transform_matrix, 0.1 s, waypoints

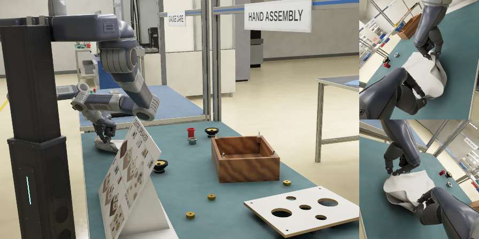R 361 125 877, 0 0 -100, 97 -23 0, 0, tips 24 49 120, 22 64 127, 6 45 63, -10 43 56, -22 42 51. L 453 222 878, 0 0 -100, -16 99 0, 2, tips 15 -24 124, 19 -37 120, 6 -45 63, -10 -43 56, -22 -42 51. Base. Camera -1011 -1096 1412, 83 50 -24, 51 -86 -4
right matrix: 0.230 0.973 -0.003 0.361 0.973 -0.230 0.004 0.125 0.004 -0.003 -1.000 0.877; gripper: 0.000; thumb: 0.024 0.049 0.120; index: 0.022 0.064 0.127; middle: 0.006 0.045 0.063; ring: -0.010 0.043 0.056; little: -0.022 0.042 0.051
left matrix: -0.986 -0.164 0.002 0.453 -0.164 0.986 -0.004 0.222 -0.001 -0.004 -1.000 0.878; gripper: 0.002; thumb: 0.015 -0.024 0.124; index: 0.019 -0.037 0.120; middle: 0.006 -0.045 0.063; ring: -0.010 -0.043 0.056; little: -0.022 -0.042 0.051
base: 0.000 0.000 0.000

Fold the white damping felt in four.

right matrix: 0.230 0.973 0.004 0.371 0.973 -0.230 0.000 0.107 0.001 0.004 -1.000 0.887; gripper: 0.001; thumb: 0.025 0.057 0.117; index: 0.021 0.056 0.125; ring: -0.010 0.042 0.056; little: -0.021 0.041 0.051
left matrix: -0.987 -0.162 0.003 0.476 -0.162 0.987 -0.003 0.201 -0.002 -0.004 -1.000 0.888; gripper: 0.000; thumb: 0.017 -0.042 0.119; index: 0.021 -0.028 0.115
